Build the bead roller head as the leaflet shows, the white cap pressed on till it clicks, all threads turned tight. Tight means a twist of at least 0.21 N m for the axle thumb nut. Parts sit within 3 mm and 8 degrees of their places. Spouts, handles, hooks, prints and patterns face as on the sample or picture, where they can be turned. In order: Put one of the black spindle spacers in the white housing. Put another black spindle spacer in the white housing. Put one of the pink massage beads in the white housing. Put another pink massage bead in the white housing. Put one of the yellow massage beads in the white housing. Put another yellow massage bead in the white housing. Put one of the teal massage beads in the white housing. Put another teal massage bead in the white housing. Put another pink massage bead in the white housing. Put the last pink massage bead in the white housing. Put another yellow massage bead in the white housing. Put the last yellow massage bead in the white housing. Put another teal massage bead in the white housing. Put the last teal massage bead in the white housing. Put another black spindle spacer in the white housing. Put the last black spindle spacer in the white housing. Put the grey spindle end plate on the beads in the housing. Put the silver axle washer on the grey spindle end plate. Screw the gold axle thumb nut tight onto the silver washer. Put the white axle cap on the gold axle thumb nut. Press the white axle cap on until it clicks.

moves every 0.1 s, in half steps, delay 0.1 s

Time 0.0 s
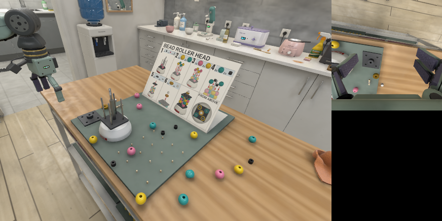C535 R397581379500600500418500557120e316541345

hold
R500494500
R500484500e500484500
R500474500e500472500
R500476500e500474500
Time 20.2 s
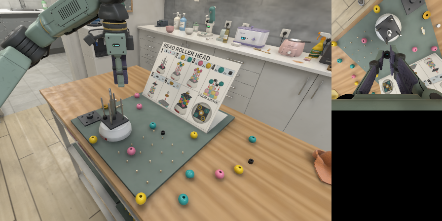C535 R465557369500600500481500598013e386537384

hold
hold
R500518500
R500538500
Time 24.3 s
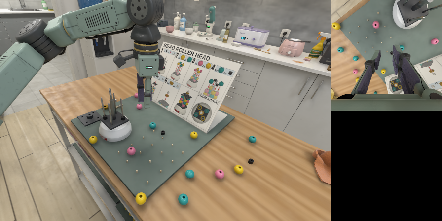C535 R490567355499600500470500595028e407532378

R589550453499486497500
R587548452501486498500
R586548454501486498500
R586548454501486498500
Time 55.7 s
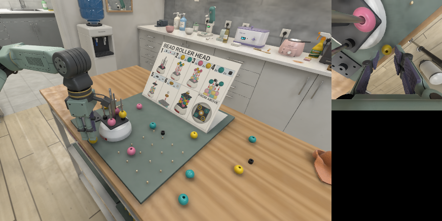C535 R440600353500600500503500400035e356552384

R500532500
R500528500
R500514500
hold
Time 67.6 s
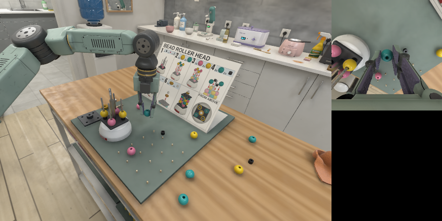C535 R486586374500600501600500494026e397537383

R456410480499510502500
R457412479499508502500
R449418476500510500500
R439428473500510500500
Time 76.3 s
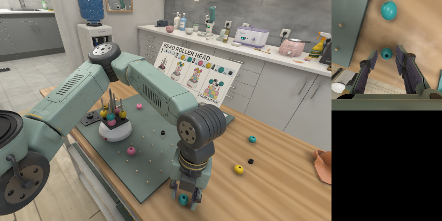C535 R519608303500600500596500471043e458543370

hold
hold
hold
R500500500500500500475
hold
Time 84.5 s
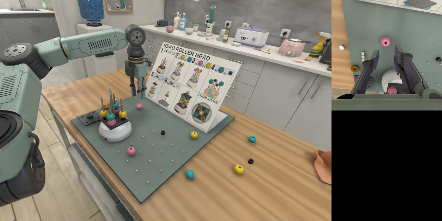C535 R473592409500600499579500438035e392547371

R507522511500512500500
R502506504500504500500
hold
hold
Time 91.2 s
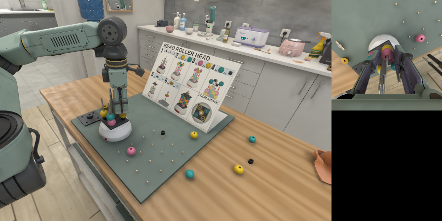C535 R464580369500600500526500404035e377542360

R501412498
R507408485500502500500
R513426470500504500500
R523474451499508502500
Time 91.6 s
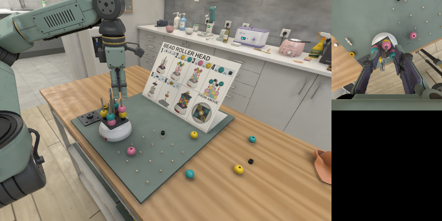C535 R465563368500600500526500403035e381534358

R527530435499510502500
R526568437500512500500
R522586448500512500500
R520592456500512500500
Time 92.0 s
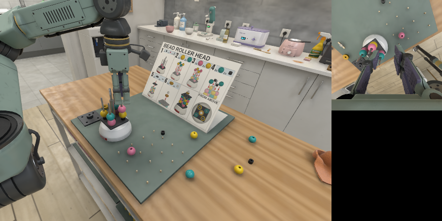C535 R470566356500600500519500402035e384532359

R521592454498512499500
R520588456498512499500
R516582458498510499500
R511562469498508499500
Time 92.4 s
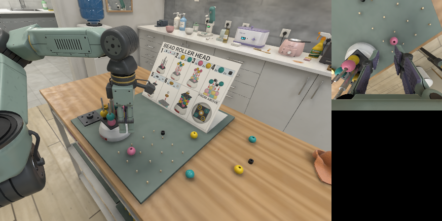C535 R474586346499600500510500401035e387537364

R508542479
R504520489501502498500
hold
hold
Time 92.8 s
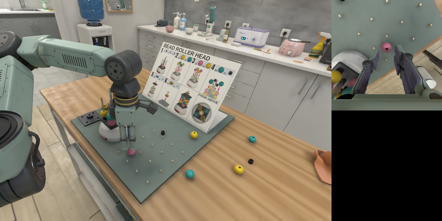C535 R476596341499600500506500400035e390539367

hold
R501506503500514500500
R501512503500530500500
R502516501500534500500
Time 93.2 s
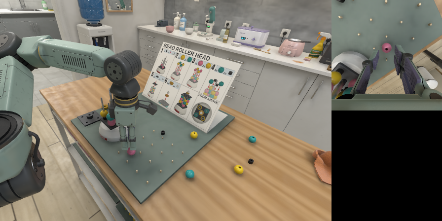C535 R476596341500600500502500400035e390540367

R502518501500534500500
R502524501500532500500
R500530500500524500500
R500534500500512500500
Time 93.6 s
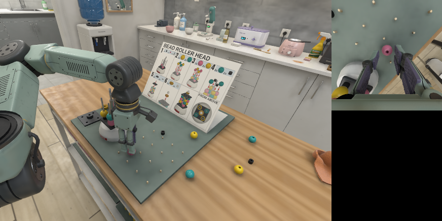C535 R476600341500600500477500403035e391546370

R500530500500504500500
R500518500
hold
hold
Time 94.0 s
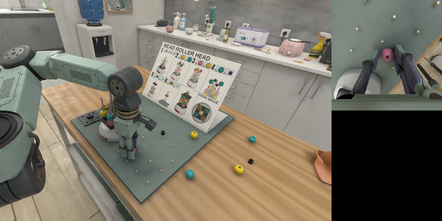C535 R476607341500600500471500404035e391550371

hold
R500500500500500500483
hold
hold
hold
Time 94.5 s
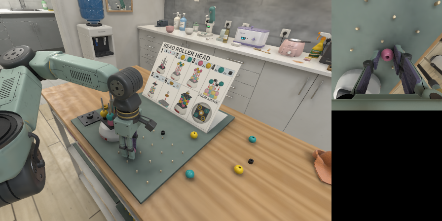C535 R476607341500600500471500404030e391550371

hold
hold
hold
hold
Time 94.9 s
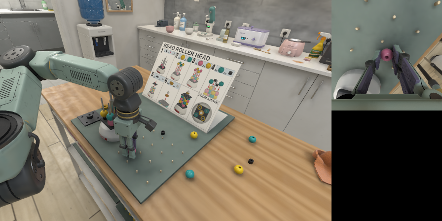C535 R476607341500600500471500404026e391550371

R500490500
R499472502
R494452506
R488438512500498500500
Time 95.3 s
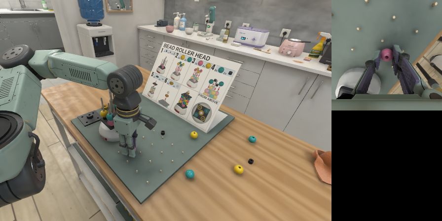C535 R476604341500600500471500404026e391548371

R483426517
R474416524499498502500
R469408528499496502500
R468404530
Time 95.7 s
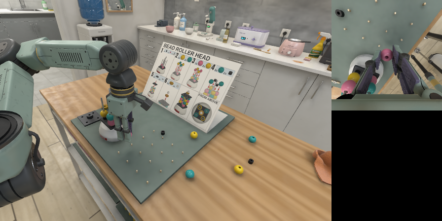C535 R473588345500600500472500404026e386544367

R470404531500496500500
R470406531
R461414537501496503500e477462468
R452428546e466460456
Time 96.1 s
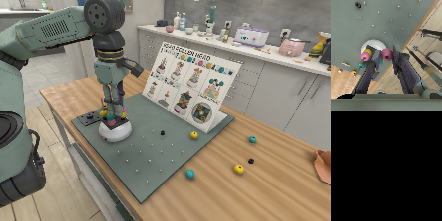C535 R466567351501600499475500403026e382539362

R442446554500496500500e459480459
R435472561e452490455
R443492557502498501500e459498464
R456498542e473500475
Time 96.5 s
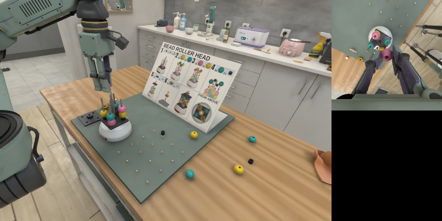C535 R454556363501600499477499403026e373534353

R474500524e484496481
R489500510e493494489
hold
hold
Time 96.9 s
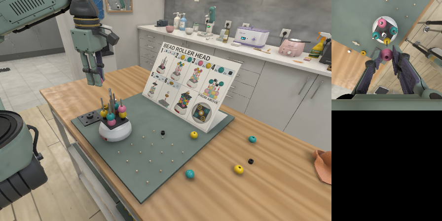C535 R447555369500600500477500403026e369534349

R500518500
R500536500
R500548500
R500550500
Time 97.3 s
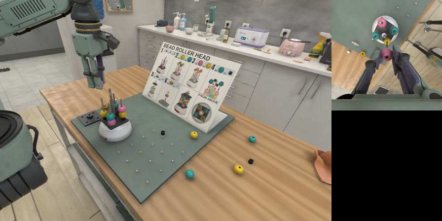C535 R447559369500600500477500403026e368535349

R500542500e487512495
R498530499e488498486
R500526500500498500500e489486479
R500532500e490494485
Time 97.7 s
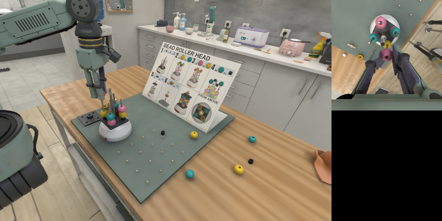C535 R447568369500600500478500403026e365538348

R500542500
R500550500
R500544500
R500536500
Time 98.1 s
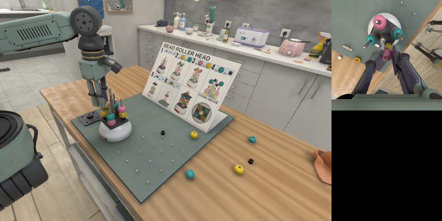C535 R447577369500600500478500402026e363540346

R500520500
hold
hold
R500500500500500500510
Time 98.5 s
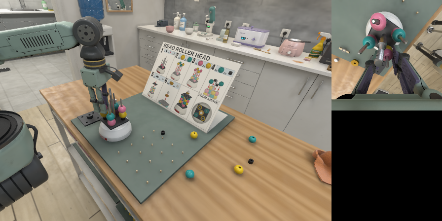C535 R447582369500600500478500402026e362542347

R500500500500500500509
hold
hold
R500496500
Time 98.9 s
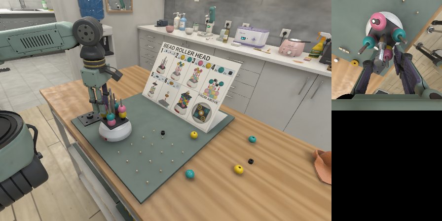C535 R447582369500600500478500402035e362542347

R500478500
R500454500
R500426500
R503408499
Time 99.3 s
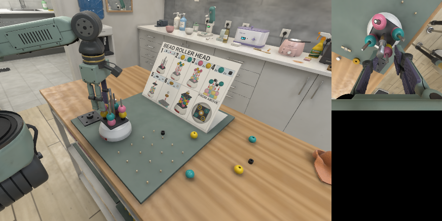C535 R447577369500600500478500402035e363540346

R510398499500502500500e533468515
R524406498500506500500e547474531
R559442498499514502500e564472541
R591478496499520502500e580470546
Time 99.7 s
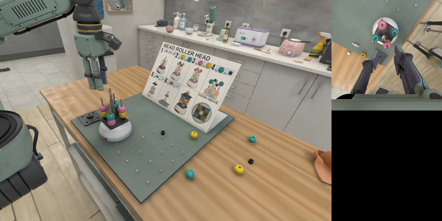C535 R450556368500600500476500403035e370533349

R610496496500522500500e589472546
R613502495500524500500
R608512495501524498500
R605522495501524498500
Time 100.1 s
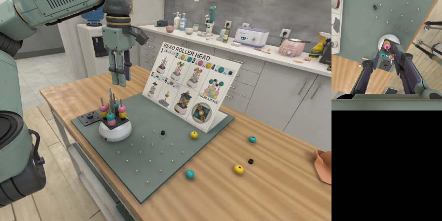C535 R472553368499600499461499408035e389526359

R600540497501524498500
R593556497501524498500
R588566497501524498500
R586572496499526497500
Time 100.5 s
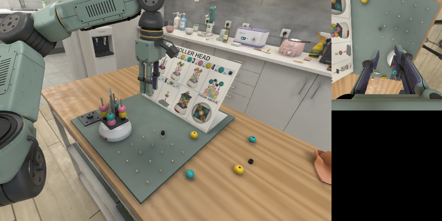C535 R493561367499600500445499416035e407527367

R585574495499524497500
R584574497501524498500
R584574497501524498500
R584574497501524498500
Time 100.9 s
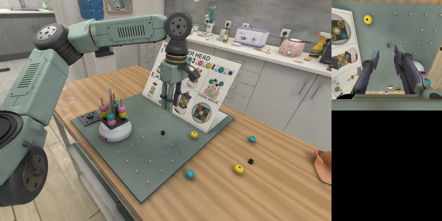C535 R511576366499600500431499428035e424534373

R581572497501522498500
R576568497501522498500
R558552497501518498500
R542538497499512497500
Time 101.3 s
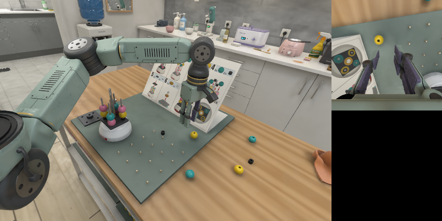C535 R529591365499600500420499441035e440542375

R522520499
R504508500500502500500
hold
hold
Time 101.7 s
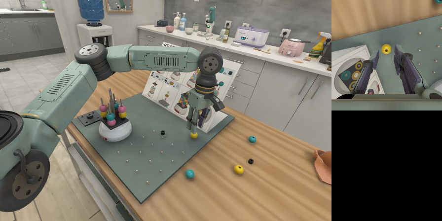C535 R534596365499600499416499445035e445545375

R499514502501500498508
R501528503
R501534503
R500534500
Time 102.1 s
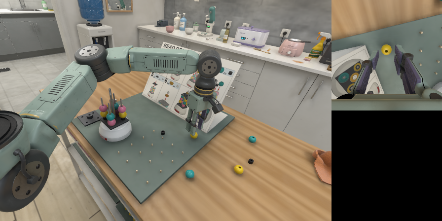C535 R534599365500600500416500445040e445546375

R500532500
R500526500
R500516500
hold
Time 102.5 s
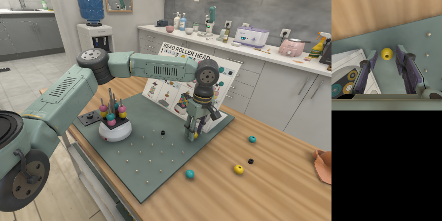C535 R534606365500600500416500445043e445549376

hold
hold
R500500500500500500475
hold
hold
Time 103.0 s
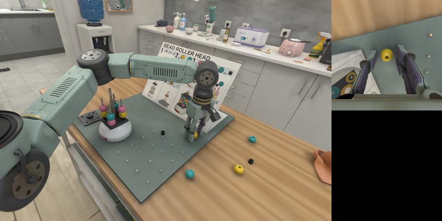C535 R534607365500600500416500445042e445550376

hold
hold
hold
hold
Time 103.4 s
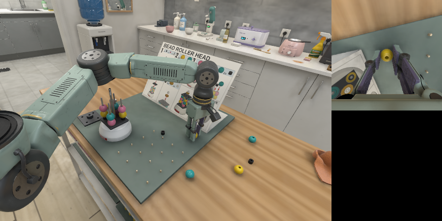C535 R534607365500600500416500445027e445550376

hold
R497490501
R495472501
R482454503500504500500
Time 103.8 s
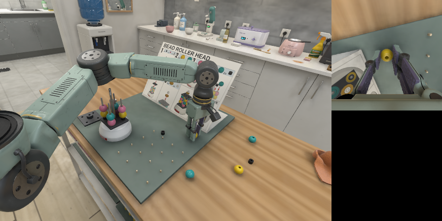C535 R534606365500600500416500445026e445549376

R464448506499512502500
R441444509499518502500
R426442511500522500500
R416440512500526500500
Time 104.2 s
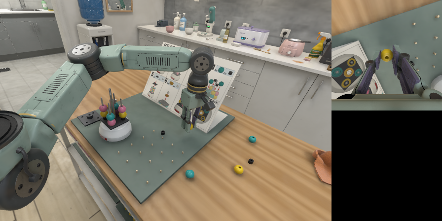C535 R526595366500600500412500452026e437545376

R413440513499526502500
R413440513499526502500
R415442514499526502500
R415442514499526502500
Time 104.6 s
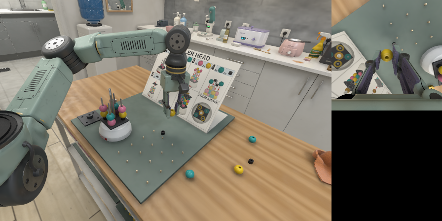C535 R508582369501600500405501470026e420541375

R415442514499526502500
R413440513499528502500e432488480
R413440513499526502500e429468467
R412442515501526503500e431470463
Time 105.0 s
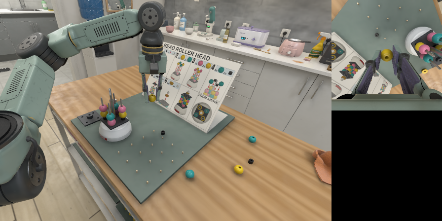C535 R489569372501600500401501489026e404540372

R409444515499526502500e430476461
R409456515499526502500e431482459
R410470514500526500500e429488455
R418484512500522500500e435492456
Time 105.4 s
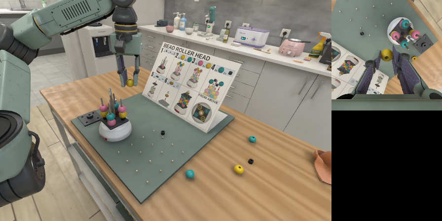C535 R470558375500600500400500509026e388534363

R438494510499516502500e455500471
R464498506499510502500
R486500503
hold
